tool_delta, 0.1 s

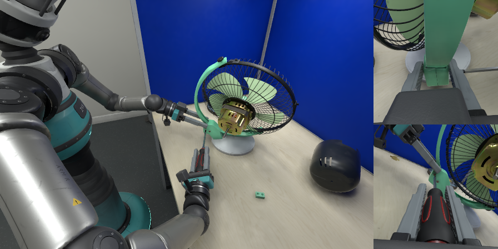R 39 427 434, 14 -6 99, 90 -41 -15, 30. L 65 417 598, 93 35 -15, -16 1 -99, 38. Camera 507, -2 58 81, 100 3 0

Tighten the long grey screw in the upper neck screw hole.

R501499504500500500470 L500502500498500500488
